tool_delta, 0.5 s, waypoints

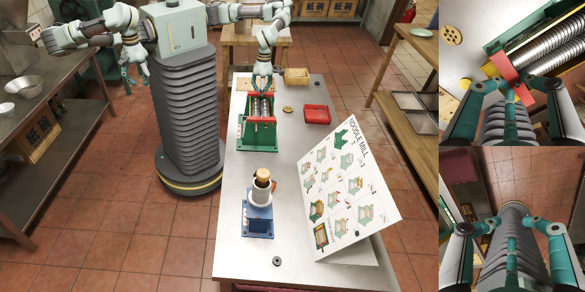R -324 542 954, 0 100 0, -73 0 68, 42, tips 0 -29 146, 25 15 147, -25 15 146. L 173 686 1070, -2 99 -14, -10 -14 -99, 13, tips 0 23 147, 5 -8 142, -6 -8 142. Base. Camera 853, -2 69 72, 100 3 0

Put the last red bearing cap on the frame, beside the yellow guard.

R500501500500500500499t500499500i500500500m500500500 L499500496500500500487t500472485i481516484m518515485 B500500500
